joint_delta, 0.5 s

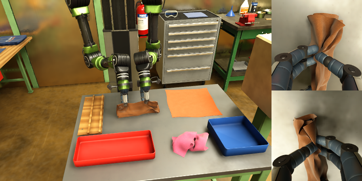R joints -40 8 105 -19 -78 -152, 474 57 909, 0 0 -100, -99 -16 0, 0, tips 0 -6 143, 12 5 145, -12 6 145. L joints -13 -8 123 -15 -78 -158, 454 168 910, 0 0 -100, 98 19 0, 0, tips 0 5 142, 12 -6 145, -12 -6 145. Torso joints 658. Base. Camera 1353 162 1560, -84 -4 -54, -3 100 -4

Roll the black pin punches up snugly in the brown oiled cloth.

R500500500500500500501t500525483i500478488m500479488 Lt500476484i500520489m500521489 B500500500
